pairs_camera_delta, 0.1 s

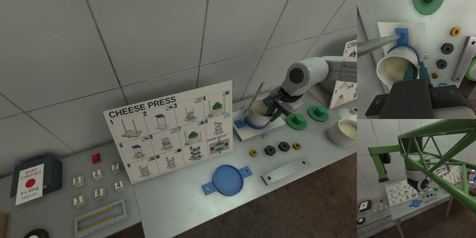R 374 -11 685, 0 55 83, 54 70 -47, 17. Base. Camera 665, 0 -56 -83

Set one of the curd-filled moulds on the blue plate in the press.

rotation rx=+0.0 ry=-0.1 rz=+0.0 grip=+9 | base forward=+0 left=+0 turn_left=+0.0
